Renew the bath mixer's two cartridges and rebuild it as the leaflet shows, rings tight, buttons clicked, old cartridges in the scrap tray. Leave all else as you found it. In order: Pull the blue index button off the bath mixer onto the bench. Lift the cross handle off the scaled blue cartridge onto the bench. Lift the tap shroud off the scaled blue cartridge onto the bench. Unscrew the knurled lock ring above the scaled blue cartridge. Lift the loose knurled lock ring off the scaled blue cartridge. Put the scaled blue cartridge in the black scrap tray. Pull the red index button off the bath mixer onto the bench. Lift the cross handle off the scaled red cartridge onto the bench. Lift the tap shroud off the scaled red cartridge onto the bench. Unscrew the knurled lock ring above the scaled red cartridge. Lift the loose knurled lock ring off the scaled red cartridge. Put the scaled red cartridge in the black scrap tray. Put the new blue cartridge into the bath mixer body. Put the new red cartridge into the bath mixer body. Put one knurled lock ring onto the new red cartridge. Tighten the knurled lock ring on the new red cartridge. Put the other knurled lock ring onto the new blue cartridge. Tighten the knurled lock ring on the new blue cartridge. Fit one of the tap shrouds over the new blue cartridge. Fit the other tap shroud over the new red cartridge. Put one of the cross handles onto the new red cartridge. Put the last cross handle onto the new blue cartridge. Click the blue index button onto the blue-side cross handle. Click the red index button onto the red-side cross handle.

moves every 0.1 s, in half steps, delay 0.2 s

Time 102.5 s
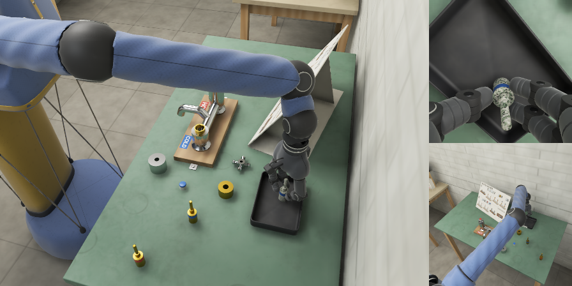C547 R540712404498600502454497589017t500480676i515520678m485517677e433597407

R495414507t500494501m500508501
R494420512
R489438522
R478454546
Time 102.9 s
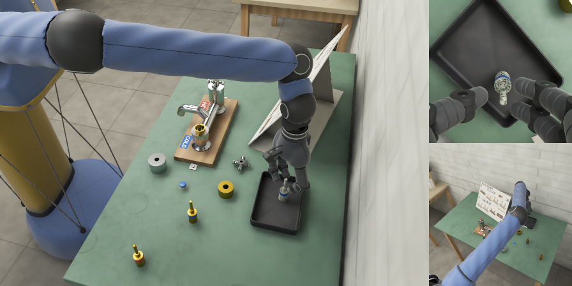C547 R540697405500600500454500589031t500472676i515526678m485525678e430587406

R464462570m500501500
R455466585e483470491
R454468590e485472494
R455472595501498502500e490480497
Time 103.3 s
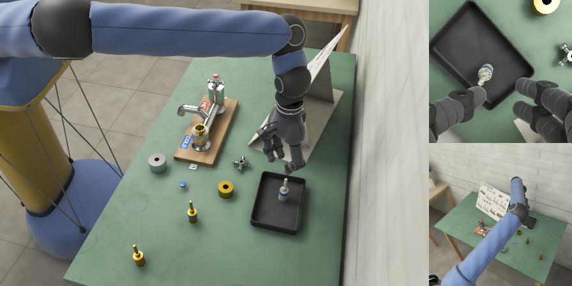C547 R534688416500600499454501589032t500472677i515527678m485526678e425579403

R454476593e493484501
R454478593e492484503
R454476593e497468518
R454476593e496464521
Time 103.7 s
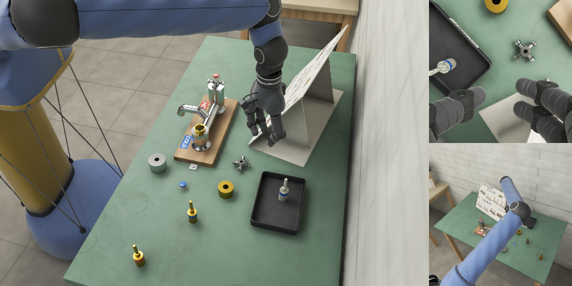C547 R524682436501600499454501589032t500472677i515527678m485527678e422573402

R452476594e498476517
R454478593e503490513
R454480593e505492516
R454482593e508492519
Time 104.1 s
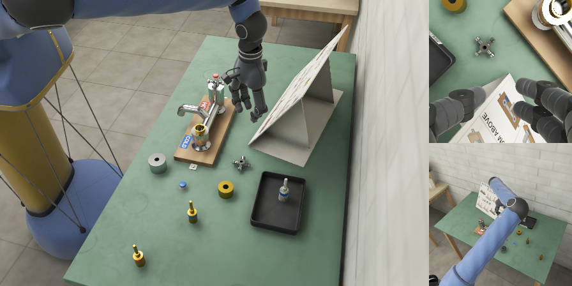C547 R514678456501600499454501589032t500472677i515527678m485527678e421565405

R454480593503498500500e504472530
R452478594e501458540
R452478594e507472541
R456482589501500502500e511488533
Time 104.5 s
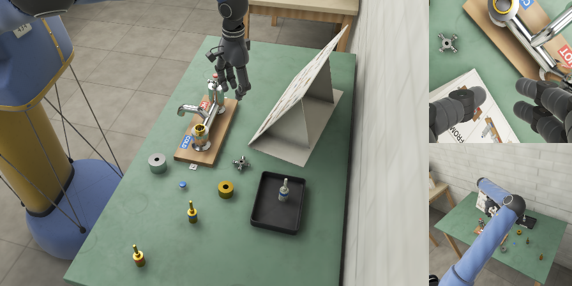C547 R504674476501600500453501588032t500472677i515527678m485527678e421558412

R460486581
R470486562
R480490542
R489494522
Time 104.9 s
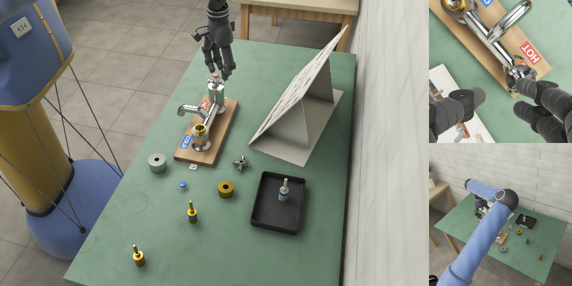C547 R495671495500600499453501588032t500472677i515527678m485527678e423555419

hold
hold
hold
R498510501
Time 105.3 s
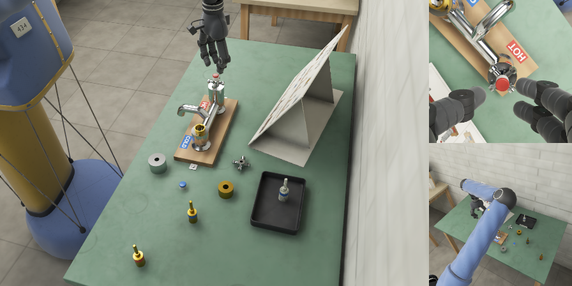C547 R493670498500600500453500588032t500472677i515527678m485527678e423555419

R500524500
R500536500
R500538500
R498532501
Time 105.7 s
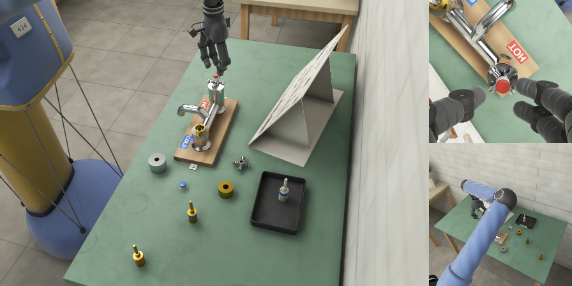C547 R494674498500600500453500588032t500472677i515527678m485527678e425558419

R497522502e508514501
R497510502e504506502
hold
hold
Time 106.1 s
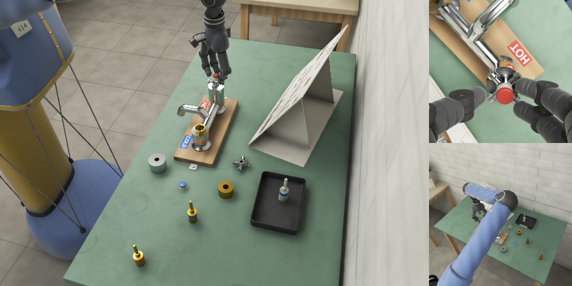C547 R494681498500600500453500588032t500472677i515527678m485527678e426561419

hold
Rt500504500i500496500m500496500
Rt500512500i500489500m500488500
Rt500512500i500489500m500488500
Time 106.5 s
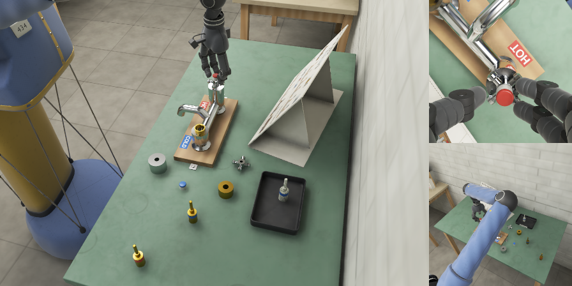C547 R494681498500600500453500588031t500473677i515526678m485526678e426561419

Rt500501500i500499500m500499500
Rt500504498i500496499m500497499
Rt500508496i500493497m500494497
Rt500513495i500489496m500490496
Rm500491497
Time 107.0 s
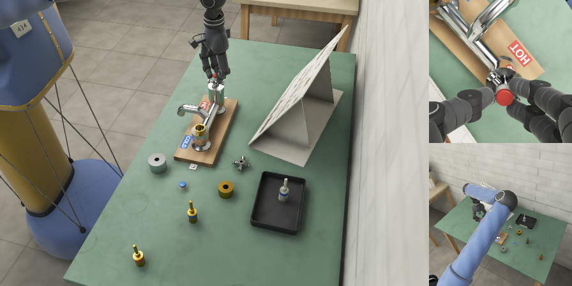C547 R494681498500600500453500588013t500483676i515518678m485518678e426561419

hold
R498494504i500491497
R498490504t500505498i500494498m500495498
R498488501
R498484501t500507497i500493498
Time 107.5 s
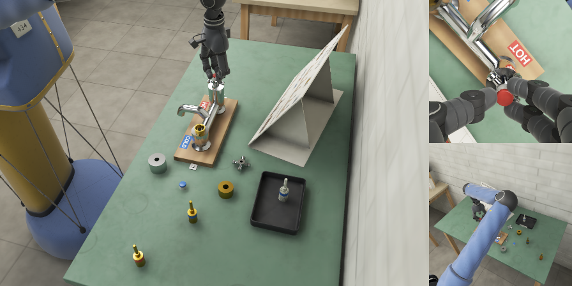C547 R494680498500600500453500588009t500485675i515517677m485515677e426561419

Rt500506498i500494498m500496499
hold
hold
hold
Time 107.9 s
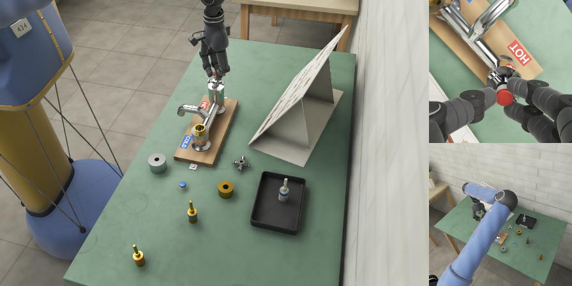C547 R493679498500600500453500588009t500485675i515516677m485515677e425560419

R498482504
R499466506t500504498i500496499m500497499
R511472517t500503499i500497499m500498499
R524490530t500502499i500498499m500499499
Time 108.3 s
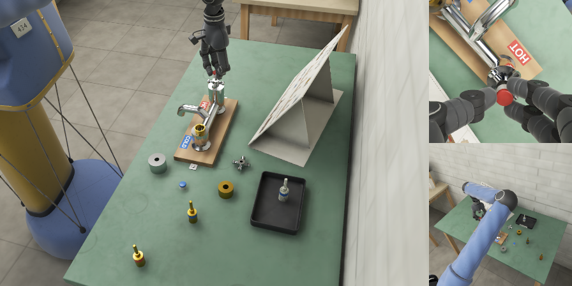C547 R494675498500600500453500588009t500484675i515516677m485515677e425558419

R542514546
R553534557m500499500e544528568
R556548560e546536574
R553550560e544542572
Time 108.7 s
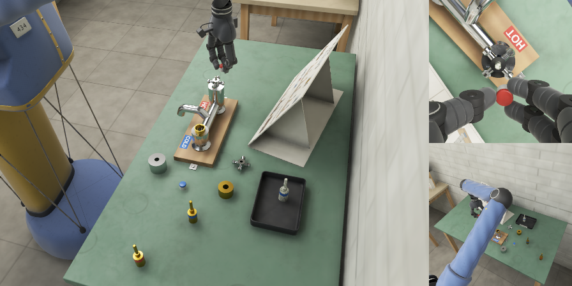C547 R503678507499600500453500588010t500484675i515517677m485516677e431561430

R552552559
R552552559
R552556559
R550558557
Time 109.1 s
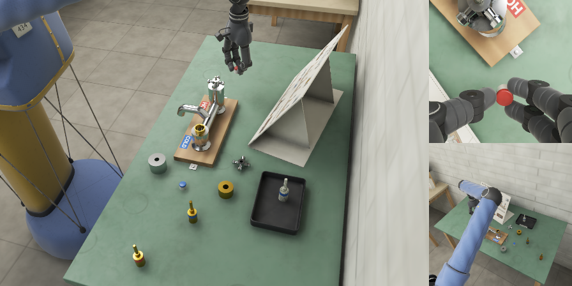C547 R515690519499600500453500588010t500484675i515517677m485516678e440570447

R550560557
R549562555
R544560549e524558578
R539556543
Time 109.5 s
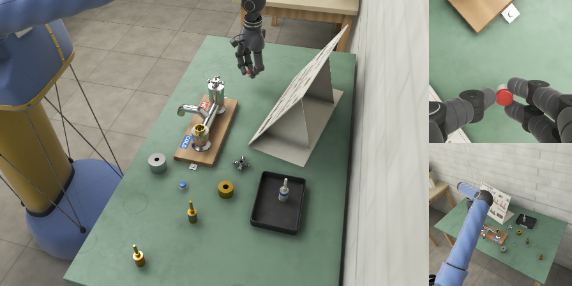C547 R527704532499600500453499588010t500484675i515517677m485516678e448583464

R526548530
R514538517
R503528508
R500520503
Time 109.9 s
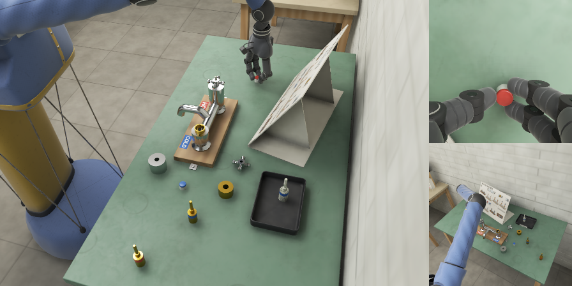C547 R534715538499600500453500588010t500484675i515517677m485516678e450592475

R498510501
hold
hold
R498498501t500501500i500499500m500499500
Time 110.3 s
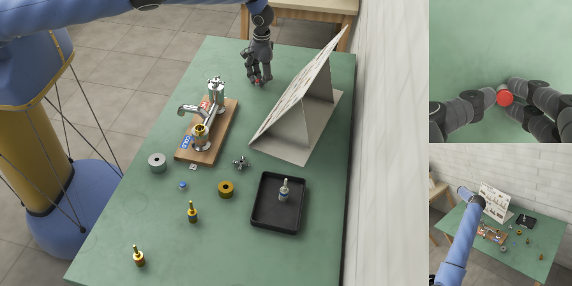C547 R534718539500600500453500588010t500484675i515517677m485516678e451594475

R498496501t500501500i500499500m500499500
R498496501500502500500t500498500i500502500m500502500
R498494501t500497500i500503500m500503500
R498480501t500496500i500504500m500505500
R497464500t500492500i500508500m500509500
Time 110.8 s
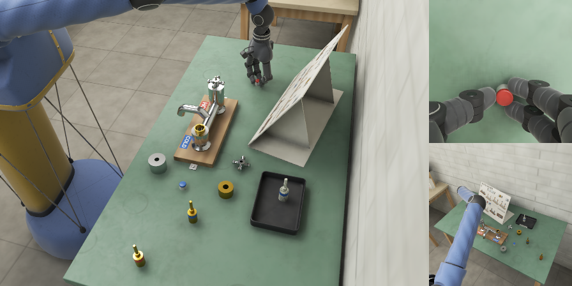C547 R534718539500600500454500589012t500483676i515518678m485517678e451594475

R487450493t500484500i500515500m500516500
R475442482
R463436466t500490500e484450451
R448434454t500496501
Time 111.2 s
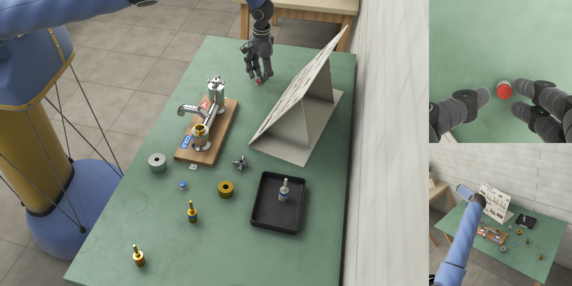C547 R532709537500600500454500589037t500470676i515530678m485529678e449587470

R442434449
R439438446
R439442446
R439442446e468456431
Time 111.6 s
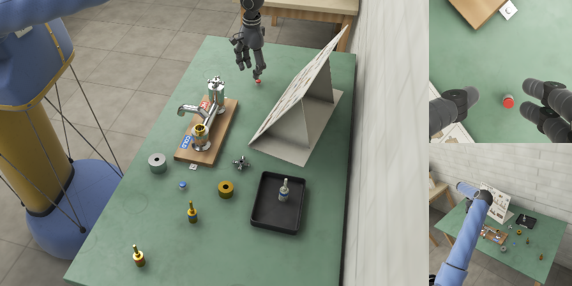C547 R521696527501600500454500589049t500464677i515535678m485535678e443574452

R438444445e465456433
R435446444e462462430
R434452443e461468429
R434458443
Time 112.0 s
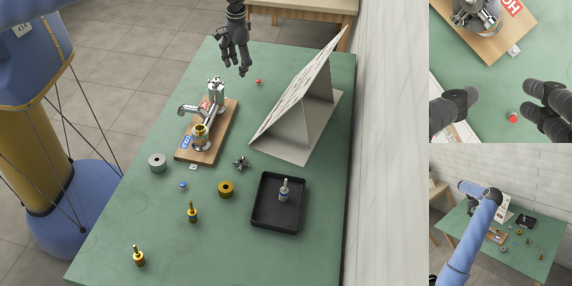C547 R508683514501600500454500589049t500464677i515535678m485535678e434564435

R443478451
R456500461
R474526480
R490544497
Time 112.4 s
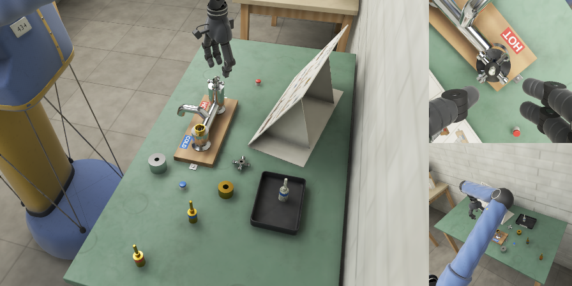C547 R494677502501600500454500589049t500464677i515535678m485535678e426560420

R500544503e515526503
R500530503
R496512501
R496502501
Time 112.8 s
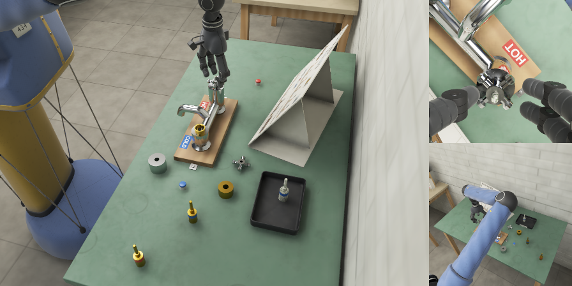C547 R493686500500600500454500589049t500464677i515535678m485535678e428564420

hold
hold
Rt500504500i500496500m500496500
Rt500511500i500489500m500489500
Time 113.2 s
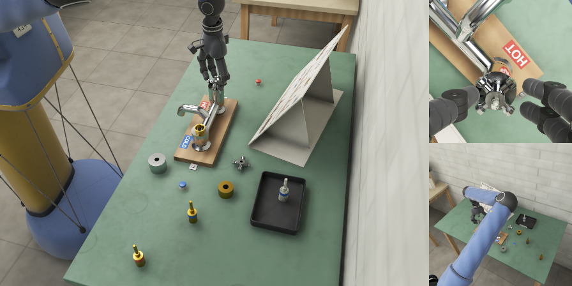C547 R492687500500600500454500589049t500464677i515535678m485535678e428565419

Rt500503499i500498500m500498500
Rt500502500i500499500m500499500
Rt500505500i500496500m500500501
Rt500504500i500496500m500500501
Rt500504500i500496500m500501500
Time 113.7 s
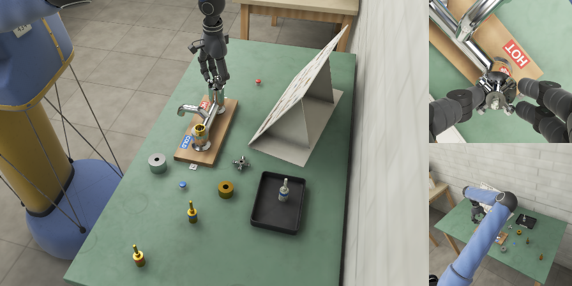C547 R492687500500600500454500589038t500470677i515530678m485530678e429565419

Rt500503499i500499500m500497499
Rt500506498i500496499m500494498
Rt500510497i500493498m500492498
R500494503
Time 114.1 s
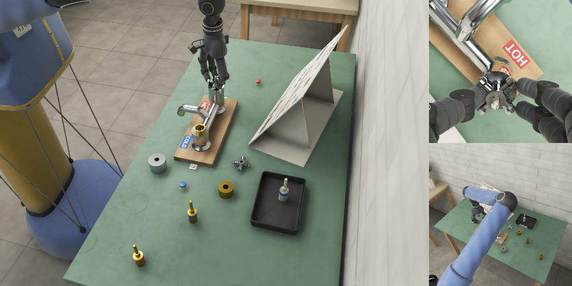C547 R492687500500600500454500589033t500473677i515528678m485528678e429565419

R498478501t500510497i500492498m500493498
R497460502m500492498
R497440502
R498432507
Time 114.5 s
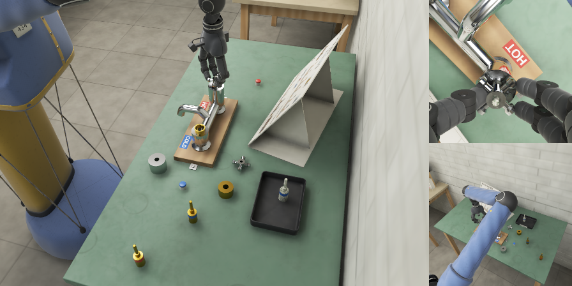C547 R492683500500600500454500589030t500474676i515527678m485527678e427562419

R494450528e495474522
R490484552e511492537
R489516573e529512549
R486540585e538528554
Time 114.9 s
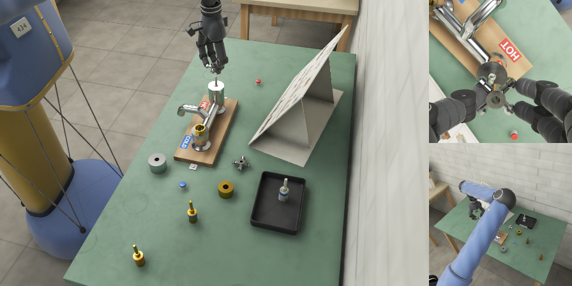C547 R491673506500600500454500589030t500474676i515527678m485527678e426557423

R483552588e541536554
R482558583e540542553
R484562579e540546553
R484568576e538550554
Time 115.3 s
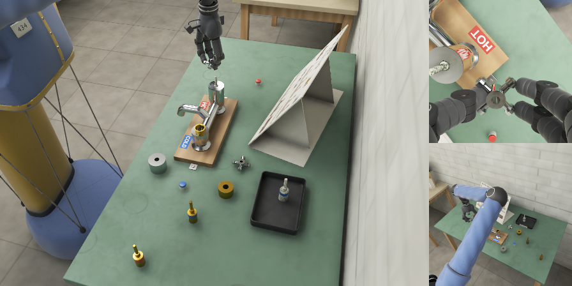C547 R489684524500600500454500589030t500474676i515526678m485527678e435563436

R485570571e535552551
R487574564e534556549
R490576554e529554543
R491574543
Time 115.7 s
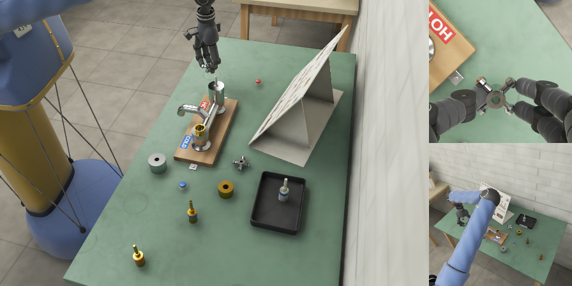C547 R486701539500600499454500589030t500474676i515526678m485527678e442574449

R493560526
R496544514
R498530504
R498522501
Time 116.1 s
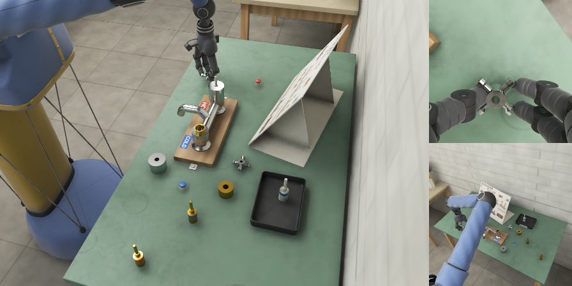C547 R485715546500600500454500589030t500474676i515526678m485527678e447584455

R498510501
hold
hold
Rt500507498i500494498m500494499
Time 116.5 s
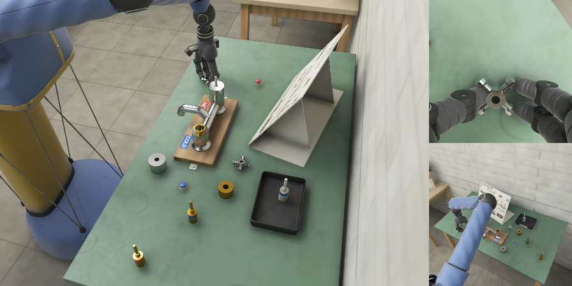C547 R485718546500600500454500589030t500474676i515526678m485527678e447586455

R498496501t500502500i500498500m500498500
R498496501500498500500t500499500i500501500m500501500
R498494501t500498500i500502500m500502500
R500480503t500497500i500503500m500503500
R498460501t500496500i500504500m500504500
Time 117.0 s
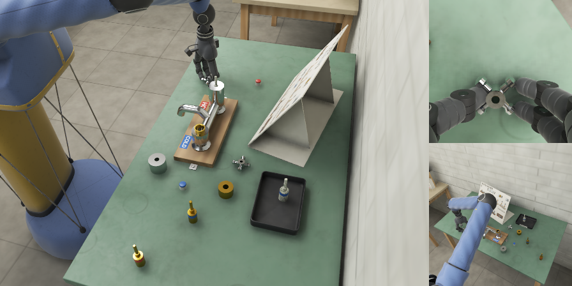C547 R485718545500600500453500588033t500473677i515528678m485528678e447586455

R499438496t500487500i500512500m500512500e487460493
R502424486t500486500i500512500m500511500e482450487
R504418469e478450469
R507418451e474452457
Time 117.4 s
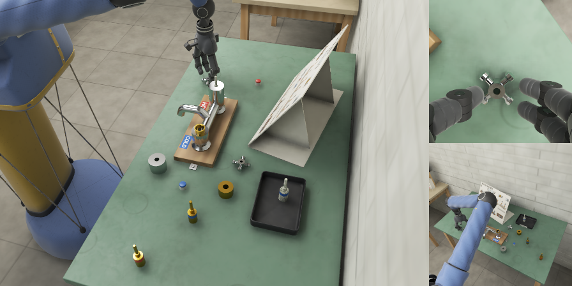C547 R485708544500600500453500588050t500463677i515536678m485537678e444577452

R511420437t500499500e469454448
R513426433e469458448
R514430430e469462448
R513432426e466464448
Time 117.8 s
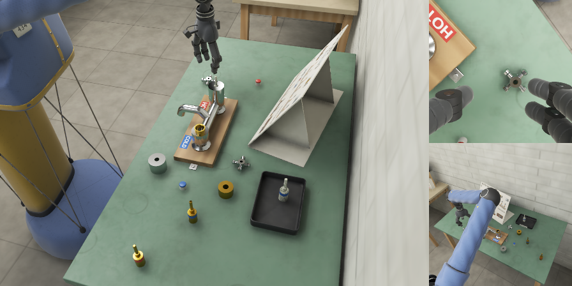C547 R487690532500600500453500588062t500457677i515542678m485541678e437566440

R513440420e466468448
R514448418e466474448
R515470416e472488448
R513496420e481504454
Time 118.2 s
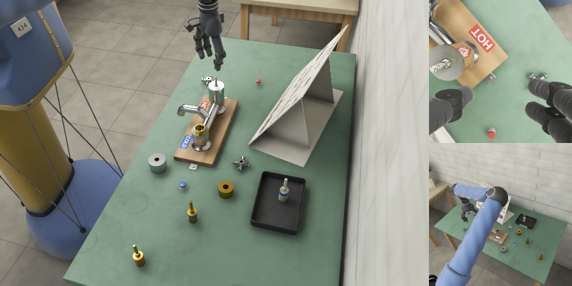C547 R490677515500600501453500588062t500457677i515542678m485541678e429558427

R512536442e498524466
R507568467e514542479
R501576489e521548491
R498566501e519542498
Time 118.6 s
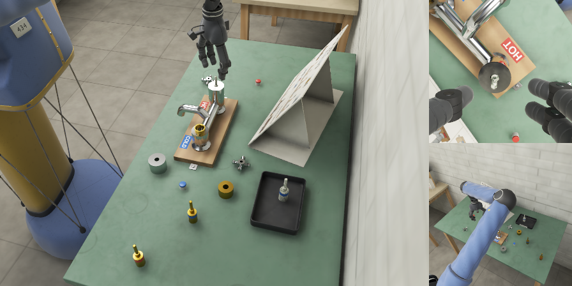C547 R493680500500600501453499588062t500457677i515542678m485541678e427562419

R497548502
R497530502
R497514502
hold
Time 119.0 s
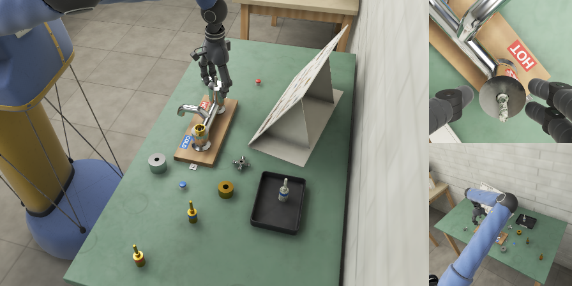C547 R493693498499600500453500588062t500457677i515542678m485541678e430569419

hold
Rt500505500i500496500m500496500
Rt500512500i500488500m500489500
Rt500507499i500494499m500494499
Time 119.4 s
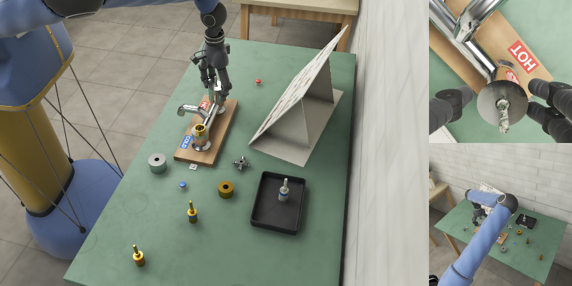C547 R493695499500600500453500588061t500458677i515541678m485541678e430569419

Rt500502500i500498500m500498500
Rt500504499i500497499m500498499
Rt500515496i500489498m500489498
Rt500524492i500481495m500482495
Rt500527490i500477493m500479494
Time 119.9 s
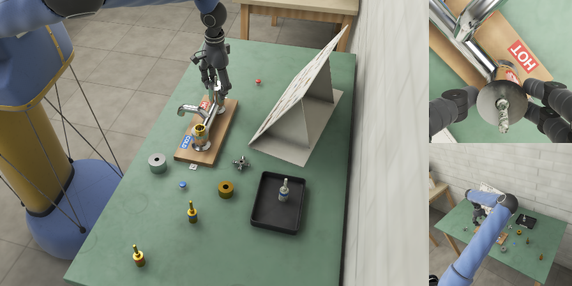C547 R493695499500600500453500588047t500465677i515535678m485534678e430569419

R498494501i500478494
R498480501t500526491i500478494
R500460503
R498432504
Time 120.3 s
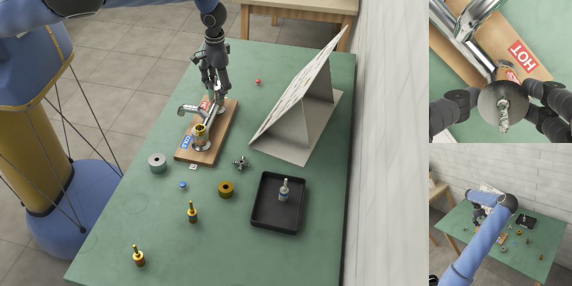C547 R493694498500600500453500588043t500467676i515534678m485533677e430569419

R497412502e480454503
R497406502e477448506
R501414507e482458512
R512446521e498478527
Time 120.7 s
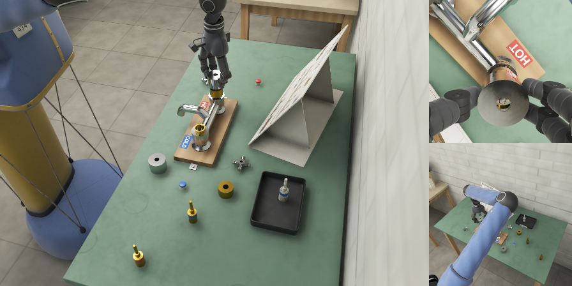C547 R493679498500600500453500588043t500467676i515534678m485533677e425559419

R525480541
R536516561
R542540572
R541554574
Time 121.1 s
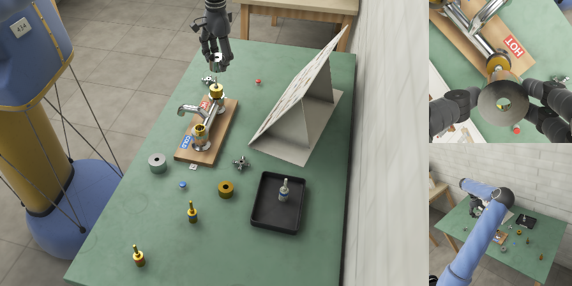C547 R497670504500600500453500588043t500467676i515534678m485533677e428557428

R539560571e546544571
R535566567
R532572559
R528582552
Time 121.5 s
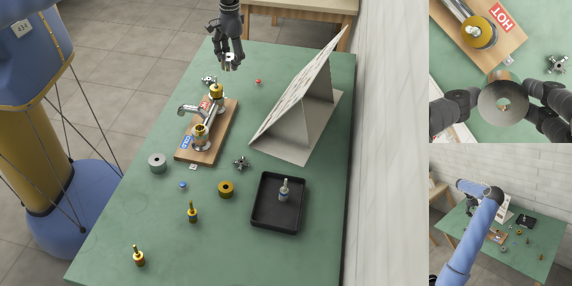C547 R507683520499600500453500588043t500467676i515534678m485533677e438566444

R526586546
R519584533e528562539
R510576523e521554527
R504560512e516544513
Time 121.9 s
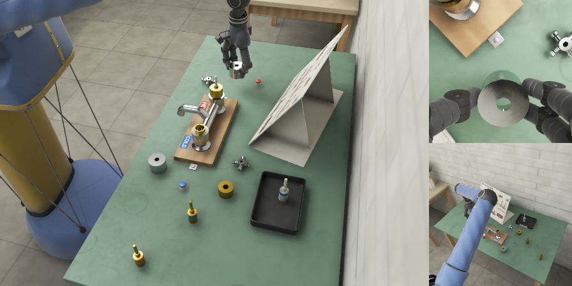C547 R513701531499600500453500588043t500467676i515534678m485533677e445579455

R501544504
R498532504
R497522502
R498510501
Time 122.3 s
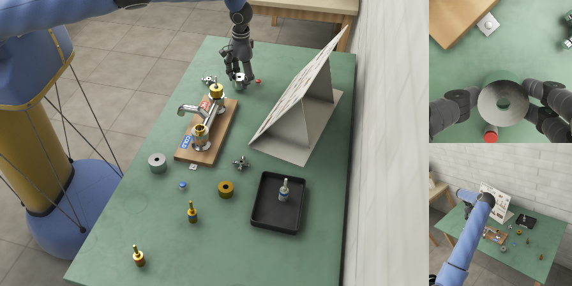C547 R515714533499600500453500588043t500467676i515534678m485533677e448587457

hold
hold
hold
hold
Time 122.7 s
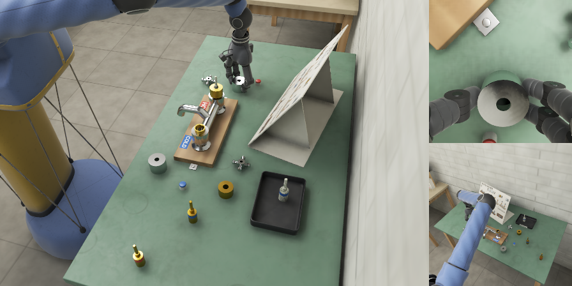C547 R515716533500600500453500588043t500467676i515534678m485533677e448588457

Rt500513497i500488498m500489498
Rt500499500i500499500m500499500
R497500502499502498500t500499500i500501500m500501500
R498496501499504498500t500498500i500503500m500503500
R498480501500506500500t500498500i500504500m500504500
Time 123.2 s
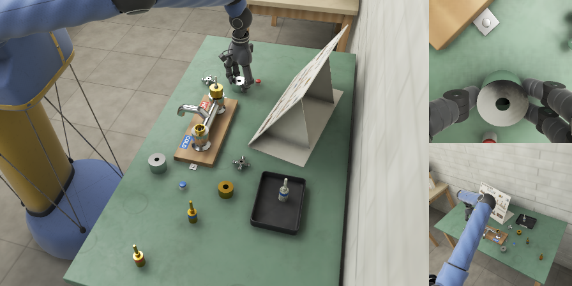C547 R515716533500600500453500588047t500465676i515535678m485534678e448588456

R498458501500512500500t500495500i500505500m500506500
R496430501500532500500t500494500
R495408497500552500500t500496500i500502500e488468489
R489400483500562500500e484462477
